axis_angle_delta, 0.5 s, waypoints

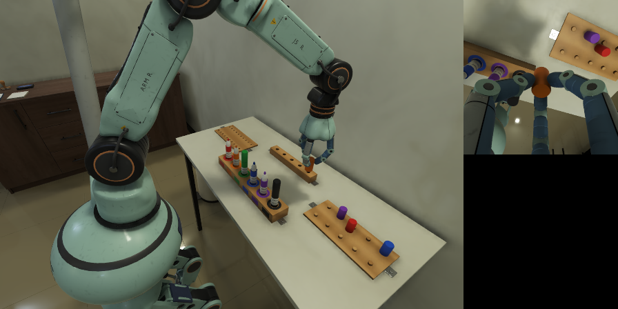R 455 -151 204, 0 0 -100, -14 -99 0, 19, tips 0 -16 146, 15 9 146, -15 9 146. Base. Camera -7 -508 609, 39 72 -58, 87 -49 -2

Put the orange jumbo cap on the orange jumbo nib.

position: -6.8 18.3 0.0; rotation: 0.10 0.05 0.99 3.5; gripper: 0.4; thumb: 0.0 1.1 -0.5; index: -1.4 -0.8 -0.8; middle: 1.5 -0.8 -0.8
base: 0.0 0.0 0.0
